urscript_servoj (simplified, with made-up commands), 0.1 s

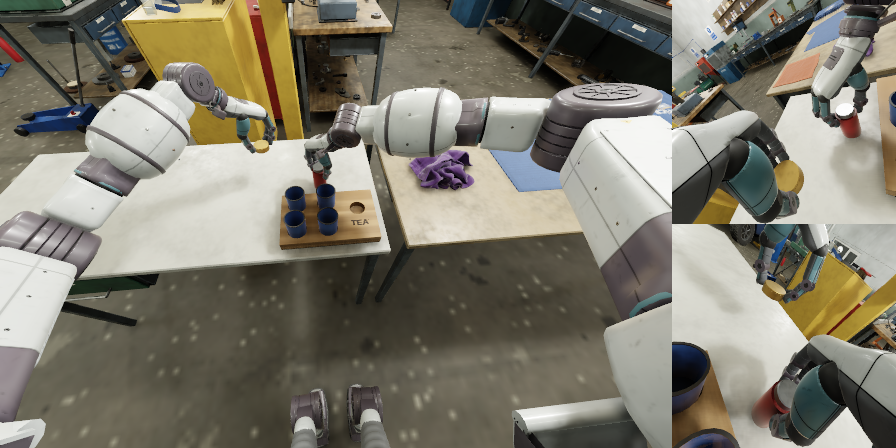R joints 102 33 -101 92 58 -42 38, 787 -4 878, 1 -1 -100, 81 59 0, 39, tips 21 26 153, 30 89 155, 5 83 154. L joints 77 38 -47 82 71 -69 -18, 845 188 962, 0 0 -100, -67 74 0, 43, tips 21 -24 153, 30 -89 154, 6 -85 155. Torso joints 492. Base. Camera 178 -7 1445, 55 -5 -84, -9 -100 0
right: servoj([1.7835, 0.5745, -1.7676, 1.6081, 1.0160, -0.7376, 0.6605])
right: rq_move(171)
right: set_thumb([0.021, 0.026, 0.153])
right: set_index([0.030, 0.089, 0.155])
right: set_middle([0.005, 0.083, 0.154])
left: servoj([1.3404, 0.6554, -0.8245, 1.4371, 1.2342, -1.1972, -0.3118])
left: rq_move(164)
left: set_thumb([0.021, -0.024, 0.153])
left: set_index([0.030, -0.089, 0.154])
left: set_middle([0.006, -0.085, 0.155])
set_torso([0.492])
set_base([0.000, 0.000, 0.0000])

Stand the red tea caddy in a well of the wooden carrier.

right: rq_move(203)
right: set_thumb([0.022, 0.039, 0.151])
right: set_index([0.030, 0.079, 0.152])
right: set_middle([0.006, 0.077, 0.152])
left: rq_move(196)
left: set_thumb([0.022, -0.041, 0.150])
left: set_index([0.029, -0.079, 0.152])
left: set_middle([0.006, -0.078, 0.153])
